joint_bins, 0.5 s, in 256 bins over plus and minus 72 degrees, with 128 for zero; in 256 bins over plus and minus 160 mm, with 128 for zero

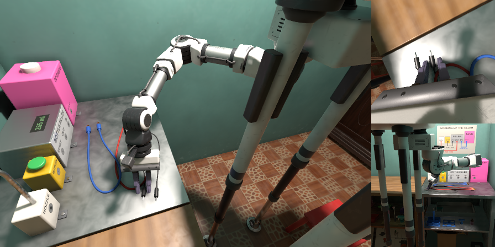R joints -36 89 -105 110 96 -52 -27, 143 479 16, -44 9 -90, 21 98 -1, 22. Torso joints 600. Base. Camera -179 468 550, 71 -26 -65, -31 -95 4

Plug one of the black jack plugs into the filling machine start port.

128 128 128 128 128 128 128 1 128 128 128 128
